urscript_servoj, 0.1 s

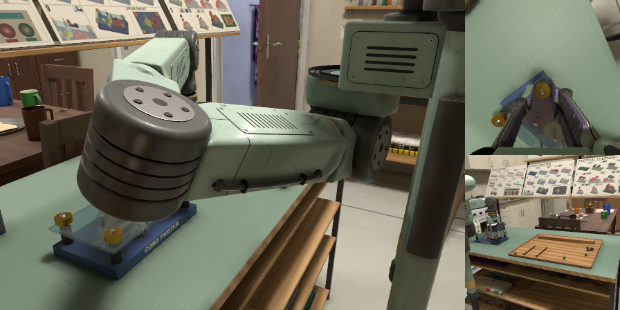R joints -78 100 69 139 68 96 62, 516 34 79, 0 0 -100, -81 58 1, 28. Torso joints 604. Base. Camera 127 559 384, 44 -82 -36, -88 -47 0
servoj([-1.3663, 1.7460, 1.2111, 2.4276, 1.1819, 1.6720, 1.0785])
rq_move(195)
set_torso([0.604])
set_base([0.000, 0.000, 0.0000])

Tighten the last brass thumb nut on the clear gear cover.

servoj([-1.3653, 1.7445, 1.2103, 2.4274, 1.1824, 1.6735, 1.0867])
rq_move(178)
set_base([0.000, 0.000, -0.0002])
